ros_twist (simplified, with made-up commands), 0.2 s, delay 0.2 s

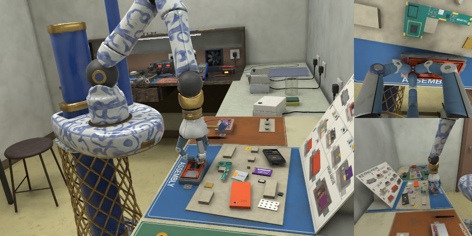R 391 103 23, 0 0 -100, 10 -99 0, 12, tips 0 -14 133, 12 7 133, -12 6 132. Base. Camera 1035 -498 474, -73 61 -32, 66 74 -10

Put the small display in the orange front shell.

twist: {linear: {x: 0.007, y: 0.004, z: 0.024}, angular: {x: 0.00, y: 0.00, z: 0.00}}
gripper: {position: 0.021}
thumb: {thumb_x: 0.000, thumb_y: -0.028, thumb_z: 0.000}
index: {index_x: 0.017, index_y: 0.016, index_z: -0.001}
middle: {middle_x: -0.022, middle_y: 0.016, middle_z: -0.001}
cmd_vel: {linear: {x: 0.000, y: 0.000}, angular: {z: 0.00}}
